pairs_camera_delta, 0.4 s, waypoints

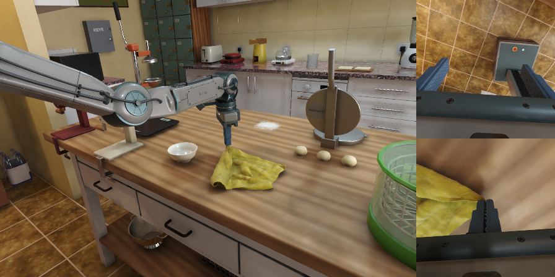R 70 10 952, 8 91 40, -20 -38 90, 1. L -895 -235 949, 6 92 38, 92 9 -38, 110. Camera 427, -6 -92 -38

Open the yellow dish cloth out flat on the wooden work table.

R: position x=-8 y=+15 z=+25 rotation rx=+1.3 ry=+0.3 rz=-1.1 grip=-1 | L: position x=+0 y=+0 z=+0 rotation rx=+0.0 ry=+0.0 rz=+0.1
